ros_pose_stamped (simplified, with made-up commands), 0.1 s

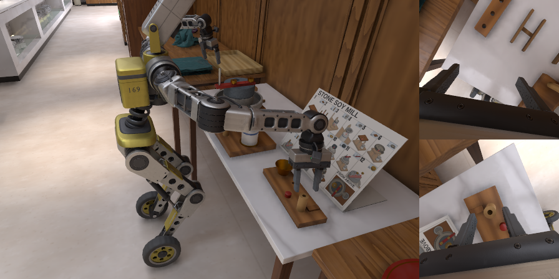R 380 -637 118, -7 -25 -97, -97 26 0, 50. L 385 301 252, 24 9 -97, 34 -94 0, 110. Base. Camera -108 -1144 697, 27 80 -54, 95 -31 1
right_pose: {position: {x: 0.3800, y: -0.6368, z: 0.1176}, orientation: {x: 0.605, y: -0.786, z: 0.078, w: 0.102}}
right_gripper: {position: 0.0500}
left_pose: {position: {x: 0.3852, y: 0.3013, z: 0.2518}, orientation: {x: -0.977, y: -0.172, z: -0.127, w: 0.022}}
left_gripper: {position: 0.1097}
base: {forward: 0.0000, left: 0.0000, turn_left: 0.000}

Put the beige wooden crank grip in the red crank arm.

right_pose: {position: {x: 0.3796, y: -0.6411, z: 0.1167}, orientation: {x: 0.601, y: -0.788, z: 0.082, w: 0.101}}
left_pose: {position: {x: 0.3850, y: 0.3015, z: 0.2522}, orientation: {x: -0.977, y: -0.172, z: -0.127, w: 0.022}}
base: {forward: -0.0001, left: 0.0001, turn_left: 0.000}
